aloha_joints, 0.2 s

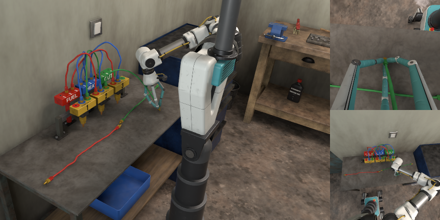R joints 76 69 -106 113 77 -81 -19, 398 -426 33, -24 -15 -96, 38 90 -24, 8, tips 0 -10 198, 9 6 199, -9 5 198. Torso joints 438. Base. Camera -289 876 929, 38 -76 -53, -87 -49 8
[1.329, 1.199, -1.854, 1.965, 1.345, -1.419, -0.329, 0.05, 0.000, -0.010, 0.198, 0.009, 0.006, 0.199, -0.009, 0.005, 0.198, 0.438, 0.000, 0.000, 0.000]

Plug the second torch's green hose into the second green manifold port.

[1.354, 1.220, -1.837, 1.997, 1.359, -1.445, -0.353, 0.09, 0.000, 0.008, 0.191, -0.015, -0.009, 0.186, 0.014, -0.009, 0.187, 0.438, 0.000, 0.000, 0.000]
